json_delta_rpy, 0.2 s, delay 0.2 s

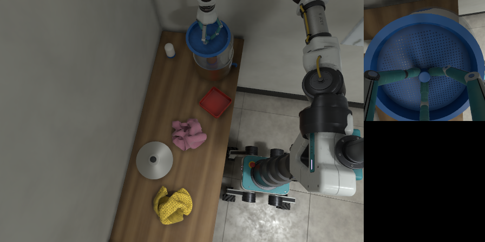R 415 -525 293, 0 0 -100, -74 67 0, 15, tips 0 -14 199, 12 8 199, -12 7 199. Base. Camera 325 131 1276, 15 -25 -96, -98 -13 -12

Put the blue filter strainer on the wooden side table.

{"arm": {"position": {"x": 33.0, "y": 34.5, "z": -2.9}, "rotation": {"roll": 0.3, "pitch": 0.1, "yaw": 2.7}, "grip": 0.00}}
